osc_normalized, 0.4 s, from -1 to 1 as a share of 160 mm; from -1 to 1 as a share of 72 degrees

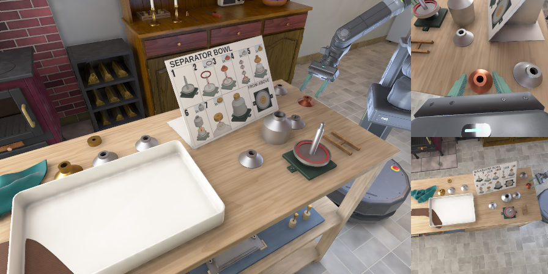R 387 -435 53, 62 -28 -73, -42 -91 0, 60. Base. Camera 1406 -446 574, -69 -32 -64, -42 91 0

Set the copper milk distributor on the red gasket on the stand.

[0.052, -0.013, -0.088, -0.003, 0.006, 0.000, 0.49, 0.000, 0.000, 0.000]
